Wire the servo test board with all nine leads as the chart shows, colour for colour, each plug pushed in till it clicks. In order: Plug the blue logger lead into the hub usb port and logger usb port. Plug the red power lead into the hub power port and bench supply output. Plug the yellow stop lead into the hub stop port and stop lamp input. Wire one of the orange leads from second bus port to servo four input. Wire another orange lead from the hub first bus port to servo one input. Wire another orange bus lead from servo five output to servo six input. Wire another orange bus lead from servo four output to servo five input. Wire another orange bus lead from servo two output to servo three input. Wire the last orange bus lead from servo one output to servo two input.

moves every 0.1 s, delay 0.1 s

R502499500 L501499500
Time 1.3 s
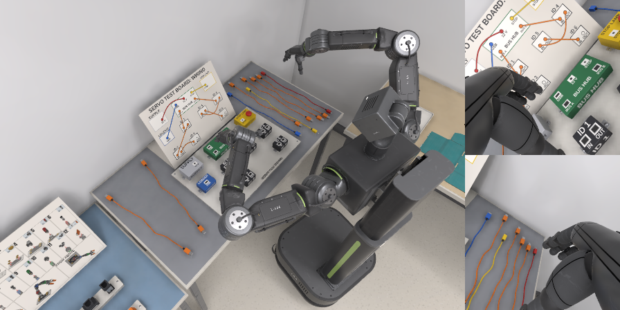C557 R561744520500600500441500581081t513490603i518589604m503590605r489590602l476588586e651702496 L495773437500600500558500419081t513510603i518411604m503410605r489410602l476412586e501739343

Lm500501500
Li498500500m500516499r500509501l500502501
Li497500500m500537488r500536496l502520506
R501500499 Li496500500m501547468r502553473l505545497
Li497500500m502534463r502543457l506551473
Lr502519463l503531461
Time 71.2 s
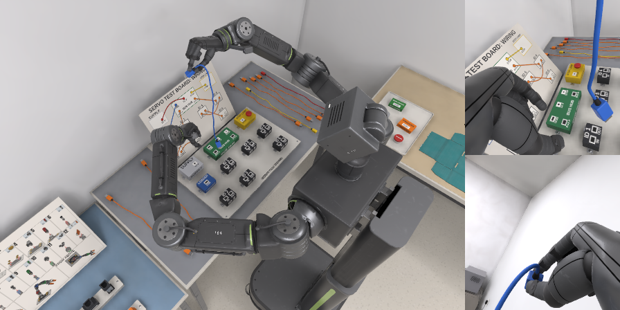C557 R471662426449552432447418477003t513527604i513546606m506538552r492536547l482535543e564702466 L467746425543590502505499400021t513484605i513437605m505463562r491466555l482468550e460718328

L510504501487496491500t500497500i500502500m500500501r501500500l500499500
L512505501484495489500t499502500i499498500m500500501l500500501
L514506501482494488500r500500501e502494520
L515507500482494488500e501489520
L516506500482494488500t500501500e502488519
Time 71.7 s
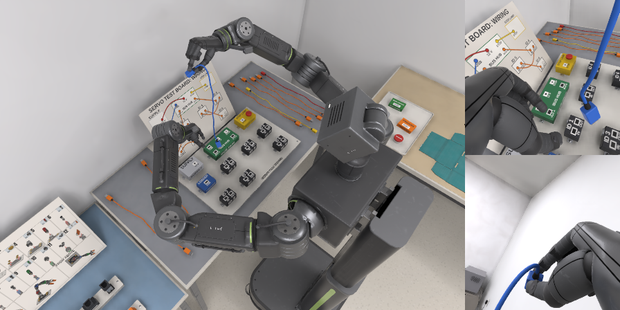C557 R471662426449552432447418477003t513527604i513546606m506538552r492536547l482535543e564702466 L471748425554584489509481402018t513482604i513439605m505463563r492466555l482467550e460717333

L517505501485495490500e502487516
L518504501488496492500e502488514
L521503502492498495500e501489511
L522501502e501494507
L519500502
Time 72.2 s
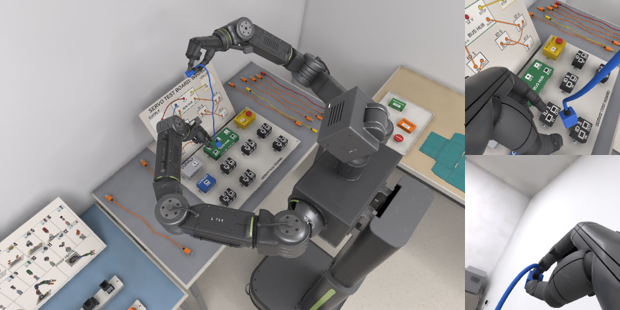C557 R471662426449552432448418477003t513527604i513546606m506538552r492536547l482535543e564702466 L478750425565572477512461409019t512482604i512439605m505463563r492466556l482467550e461712339

L515499501
hold
hold
hold
hold
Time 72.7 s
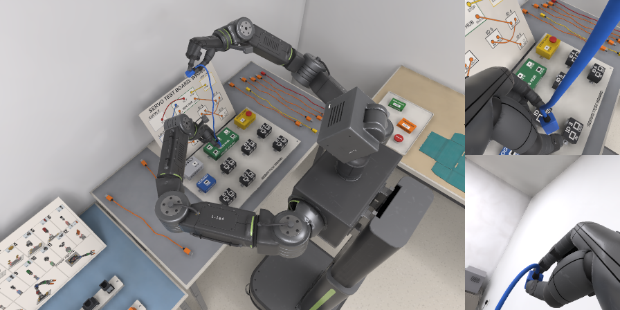C557 R471662426449552432447418477003t513527604i513546606m506538552r492536547l482535543e564702466 L484750426566571476511459409019t512482604i512439605m505463563r492466556l482467550e461711339

Lt500497500i500502500
Lt500495500i500504500
Lt500495500
Lt500496500i500504500
Lt500496500i500504500
Lt500496500i500504500
Lt500496500i500504500
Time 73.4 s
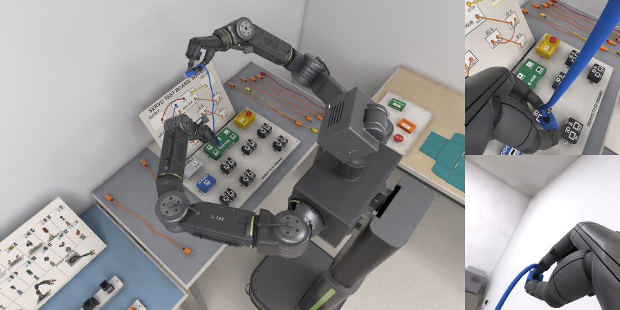C557 R471662426449552432447418477003t513527604i513546606m506538552r492536547l482535543e564702466 L484750426566571476511459409010t513476604i512444605m505463563r492466556l482467550e461711339

Lt500496500i500504500
Lt500496500i501504500
Lt500496500i501504500
Lt500499500i500501500
Lt501492497i501508497m500500499r500500499l500500499
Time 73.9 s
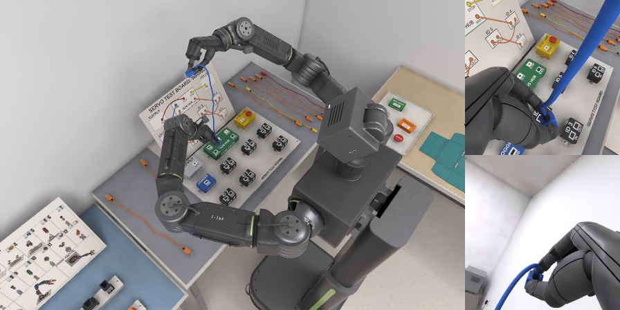C557 R471662426449552432447418477003t513527604i513546606m506538552r492536547l482535543e564702466 L484750426566571476511459409003t513472605i513448606m505463563r492466556l482467550e461711339

Lt501485494i502515494m500500497r500500497l500500498
Lt502481492i503518492l501500498
Lt502482493i503517493m500500497r500500497l501500498
Lm500500497l501500498
Li503517493r500500498
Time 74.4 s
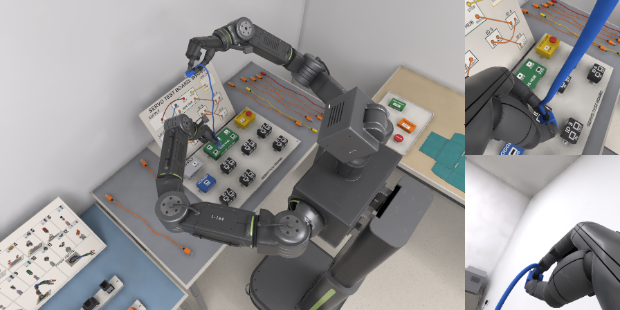C557 R471662426449552432447418477003t513527604i513546606m506538552r492536547l482535543e564702466 L484750426566571476511459409001t513470604i513450605m505463560r492467553l483467548e461711339

Lm500500497r500500498l500500498
hold
Lm500500497r500500498l500500498
hold
Lt501491497i502509497m500500499
Lt500501500i500501500m500500502r500500501l500500501
Li500499500m500500502
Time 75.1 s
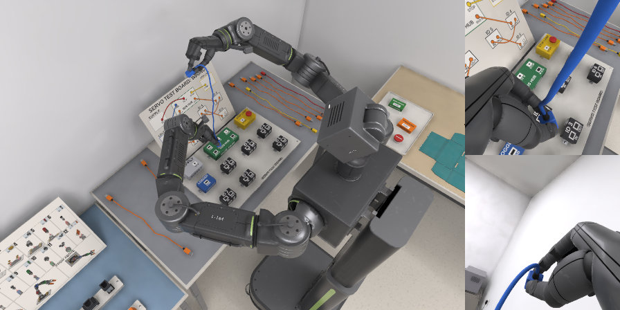C557 R471662426449552432447418477003t513527604i513546606m506538552r492536547l482535543e564702466 L484750426566571476511459409001t513470604i513450605m506463555r492467549l482467545e461711339

Lt500501500i500498500
Lt500501500i500498500
Lt500502500i500498500
Lt500510500i499492500m500500502r500500502l500500501
Lt500510500m500501503r500500503
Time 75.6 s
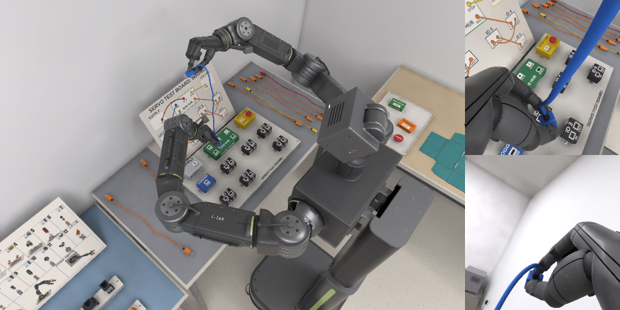C557 R471662426449552432447418477003t513527604i513546606m506538552r492536547l482535543e564702466 L484750426566571476511459409005t513473604i513447605m506463557r492467550l482467546e461711339

Lm500501503l500500501
Li500498500m500501503r500499503l500500501
Lm500499503r500500502l500500501
Ll500500501
Lr500500501l501500503
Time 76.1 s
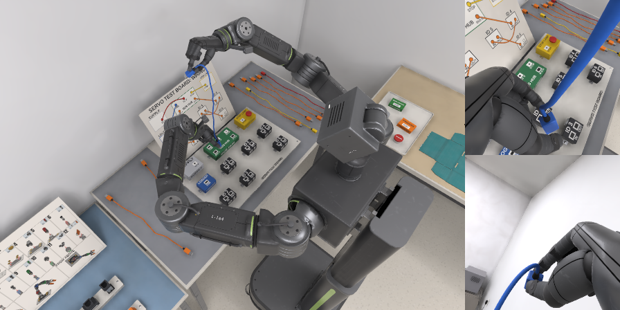C557 R471662426449552432447418477003t513527604i513546606m506538552r492536547l482535543e564702466 L484750426566571476511459409018t512482604i513439605m506464561r492466554l482467547e461711339

hold
L500499499
L498498499
L494496500
L487494500
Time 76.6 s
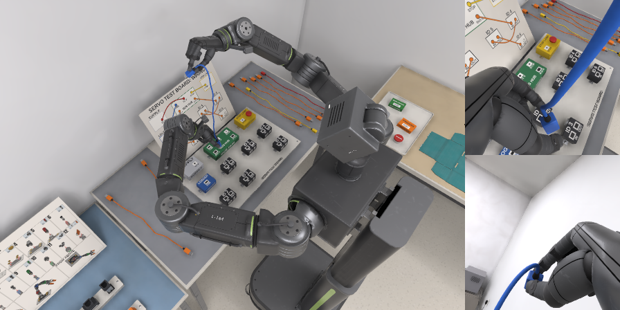C557 R471662426449552432447418477003t513527604i513546606m506538552r492536547l482535543e564702466 L483750425566571476511459409019t512483604i513439605m506463562r492467555l483467550e461711339

L483493499502500502500
L480492498505500504500
L482493496509501507500
L486494495513501509500
L489496494515502511500
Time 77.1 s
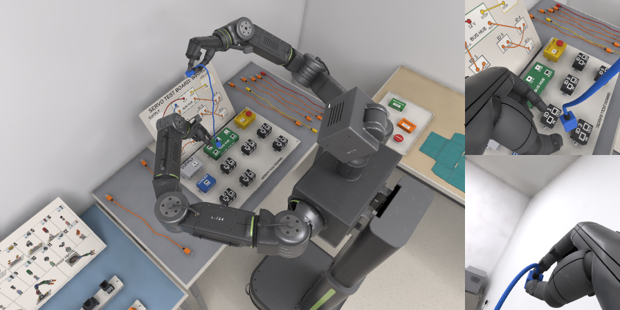C557 R471662426449552432447418477003t513527604i513546606m506538552r492536547l482535543e564702466 L476747425563574479512463408019t512483604i513439605m506463562r492466555l483467550e460710338

L491497493517502513500
L492497493517502513500
L493497493517503513500
L494498494515502511500
L496499495512502509500e499500485
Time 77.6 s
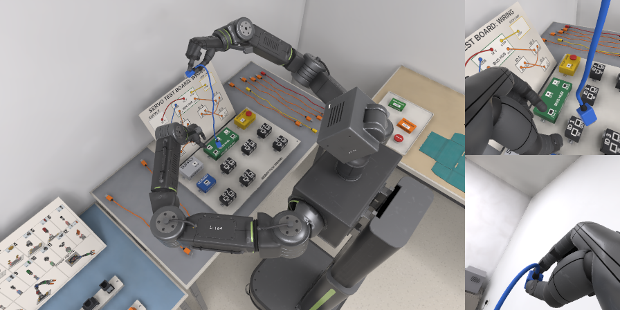C557 R471662426449552432447418477003t513527604i513546606m506538552r492536547l482535543e564702466 L471747424549587496514488402019t512483604i513439605m506463562r492466555l483467550e459711328

L497499497508501506500e500501489
hold
hold
hold
hold
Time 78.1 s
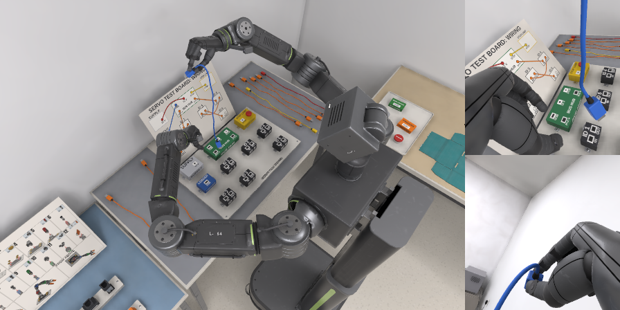C557 R471662426449552432447418477003t513527604i513546606m506538552r492536547l482535543e564702466 L470747423542591505513500401019t512483604i513439605m506463562r492466555l483467550e459712323

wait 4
L503499500498500499500
L504500501496499497500
L506501501492499493500
L508502502488498490500
L509503503484498487500
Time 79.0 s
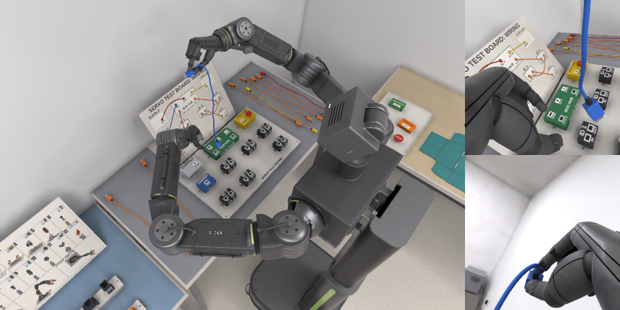C557 R471662426449552432447418477003t513527604i513546606m506538552r492536547l482535543e564702466 L470747423545589502513496401019t512483604i513439605m506463562r492467555l483467550e459712324

L510504503483497486500
L511504503482497486500
L512504502483497487500
L515503503486498489500
L517502503489498491500
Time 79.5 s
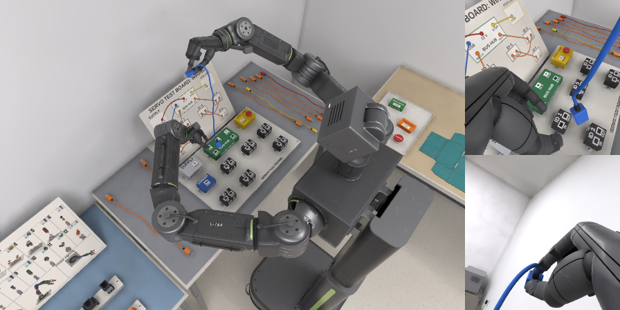C557 R471662426449552432447418477003t513527604i513546606m506538552r492536547l482535543e564702466 L474748424561578485514471405019t512483604i513439605m506463562r492466555l483467550e460712334

L520501503493499494500e502497512
L521500502
L519500501
L515499501
hold
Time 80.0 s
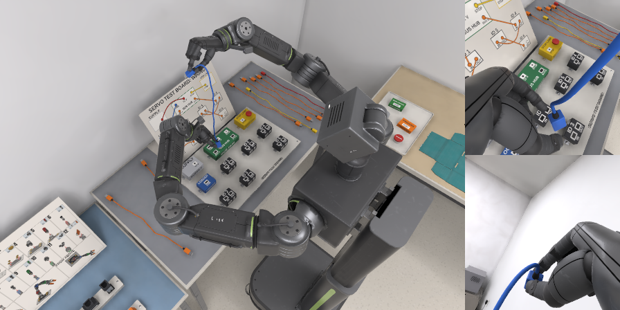C557 R471662426449552432447418477003t513527604i513546606m506538552r492536547l482535543e564702466 L482749425568570478512460409019t512483604i513439605m506463562r492466555l483467550e460711338

hold
hold
hold
Lt500498500i500502500
Lt500495500i500505500
hold
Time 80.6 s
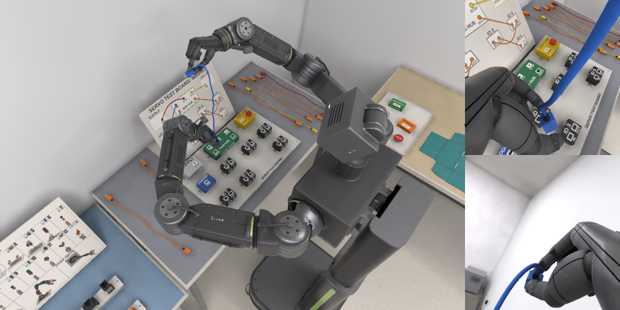C557 R471662426449552432447418477003t513527604i513546606m506538552r492536547l482535543e564702466 L484749425568570478512460409018t513482604i513440605m506463562r492466555l483467550e460711338

Lt500496500i500505500
Lt500496500i500505500
Li500505500
Lt500497500i500505500
Lt500497500i501505500
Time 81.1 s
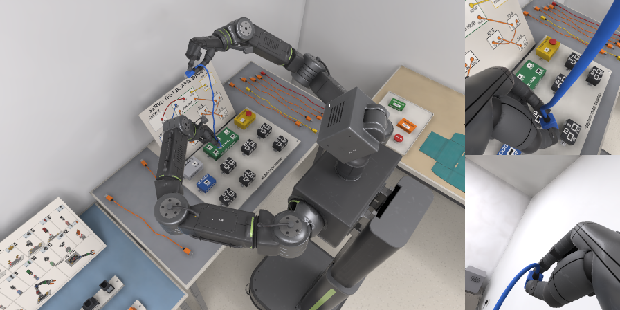C557 R471662426449552432447418477003t513527604i513546606m506538552r492536547l482535543e564702466 L484749425568570478512460409008t513475604i513448605m506463562r492466555l483467550e460711338

Lt500496500i501505500
Rt502519493 Lt500496500i501505500
Lt500496499i500505498
Lt501489496i502512495m500500498r500500498l500500498
Lt502482493i503518492m500500497
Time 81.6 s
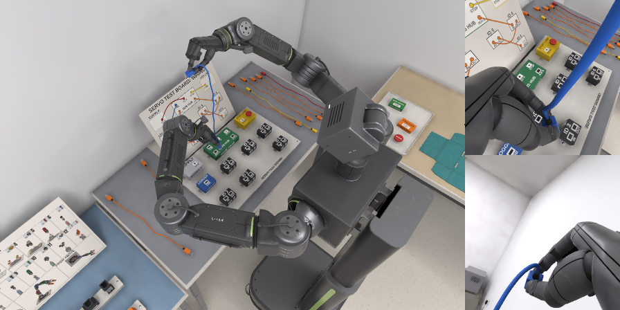C557 R471662426449552432447418477003t513527604i513546606m506538552r492536547l482535543e564702466 L484749425568570478512460409004t513474605i513452606m506463562r492466555l483467550e460711338

Lt502481493i503517492r500500497l500500498
Lt502481493i502518492m500500497l500500498
Lt504482493i499518491r500500498
Lt507483494m500500497r500500498l501500498
Li503518492r500500498
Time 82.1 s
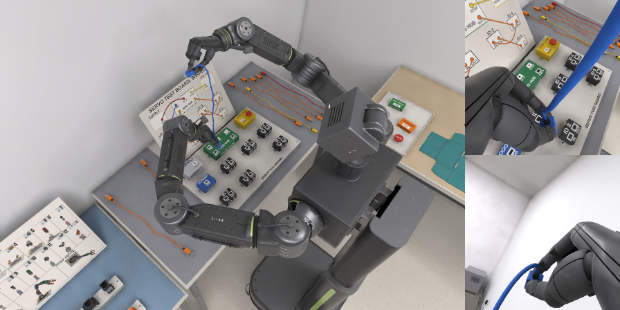C557 R471662426449552432447418477003t513527604i513546606m506538552r492536547l482535543e564702466 L484749425568570478512460409002t510472604i513453605m506463558r492467552l482467547e460711338

hold
Lt503481493i503517493m500500498r499500498l500500498
hold
hold
Li503518492m500500498r500499499l500499499
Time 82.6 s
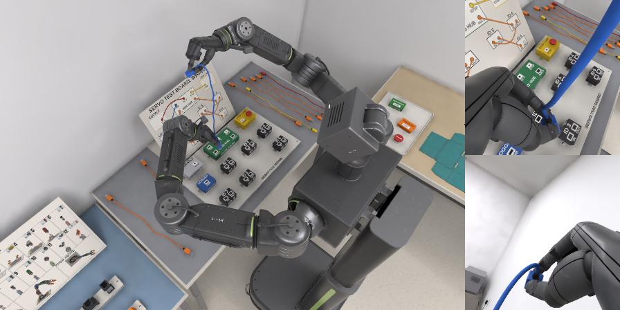C557 R471662426449552432447418477003t513527604i513546606m506538552r492536547l482535543e564702466 L484749425568570478512460409002t513472604i514452605m506463555r492467549l482467544e460711338

hold
hold
R503506504500501499500 L500501499500499501500
R505513509500504497500 L499503498501498502500m500499499r500499499l500499499
R509526519499507494500 L497508496502495504500
R513537527499510491500 L495511495503493505500
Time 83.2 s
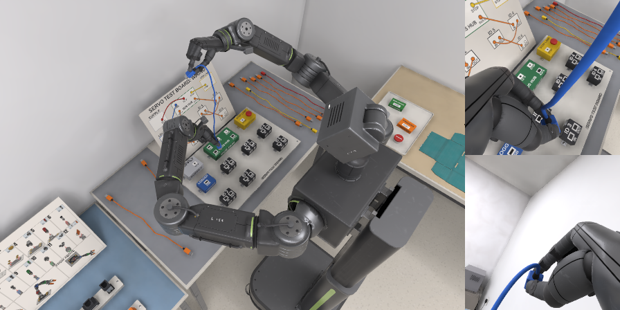C557 R471664427448553432446419478003t513527604i513546606m506538552r492536547l482535543e566703466 L483749425567571479513460409002t514472604i513452605m506463553r492466548l482466544e460711337

R516546533499512489500e539513519 L493514494504491506500
R517552536499514487500e543512518 L492515493504490507500
R518554538499514487500 L492517493504490507500r500499499
R518554538499514486500 L492516493504490507500
R518555538499514486500 L492517493504490507500
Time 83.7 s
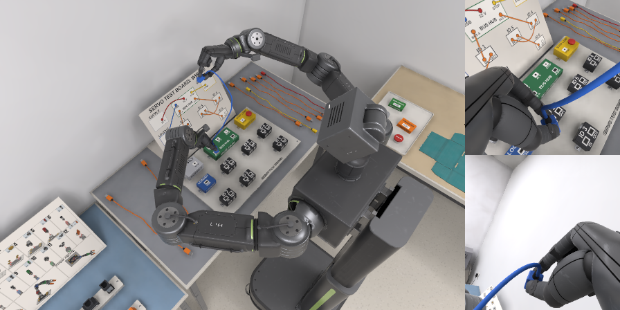C557 R476682440446559440432427490003t513527604i513546606m506538552r492536547l482535543e581708473 L480755423563577490527466410003t514472604i513452605m506462552r492465547l482465543e459712331

R517554538499515486500 L491517493504489507500
R517555538499515486500e534505506 L491517492504489508500
R517555538499515487500e531504504 L492517492505489508500
R517555538499514487500e528503503 L492517492505490507500
R516555537499514486500 L492517493505490507500
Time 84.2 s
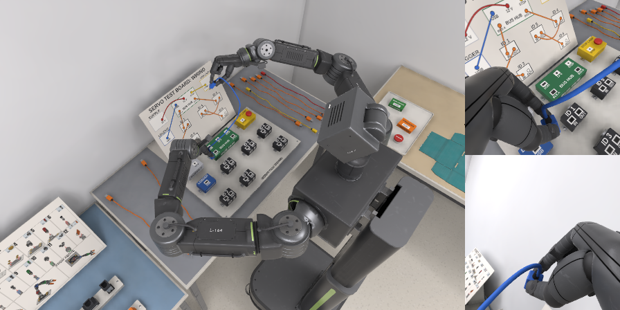C557 R483705457446568450419441507003t513527604i513546606m506538552r492536547l482535543e596712477 L476762421555583503543475413003t514472604i513452605m506462552r492464547l482465543e459713324

R512556533499515486500 L492517493504490507500
R507558527499515486500 L492517493504489507500
R499561517500515487500 L491517493504489507500
R492563508500515487500 L492517493504489507500
R486565501500515487500 L492517493505490508500
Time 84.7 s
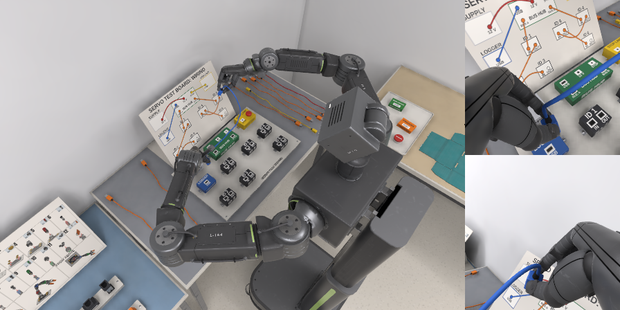C557 R487729470451577459413458525003t513527604i513546606m506538552r492536547l482535543e603713477 L472770419546588516557485420003t514472604i513452605m506462552r492464547l482465543e459715318

R483566498499515486500e474505497 L492518493504490508500
R482566497499515486500e470510495 L492518493504490508500t501481493
R482566497499515487500e467516493 L493519494504490507500
R482566497500515487500 L495523496504491506500
R482567496500515487500 L498527498504492506500
